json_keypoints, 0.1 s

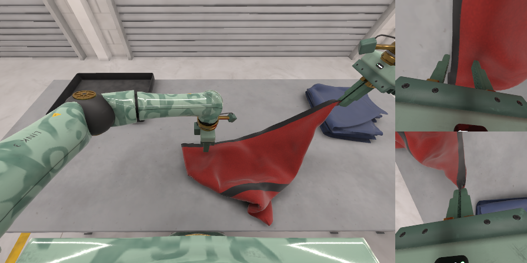R 472 -426 1050, -1 21 -98, 100 2 -1, 3. L 458 -33 837, -2 1 -100, -100 0 2, 45. Base. Head 0 54. Camera 140 0 1362, 58 0 -81, 0 -100 0
{"right": {"points": [473.4, -450.9, 1167.5, 460.5, -426.4, 1050.1, 483.2, -426.0, 1049.9]}, "left": {"points": [460.9, -33.7, 956.9, 425.5, -32.8, 837.6, 490.7, -32.9, 836.1]}, "base": [0.0, 0.0, 0.000], "head": [-0.001, 0.948]}

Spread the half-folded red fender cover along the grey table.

{"right": {"points": [473.4, -451.1, 1167.5, 461.9, -426.5, 1050.1, 481.9, -426.2, 1050.0]}, "left": {"points": [461.1, -32.8, 948.4, 425.9, -31.9, 829.1, 491.2, -32.2, 827.7]}, "base": [0.0, 0.1, 0.000], "head": [0.001, 0.948]}
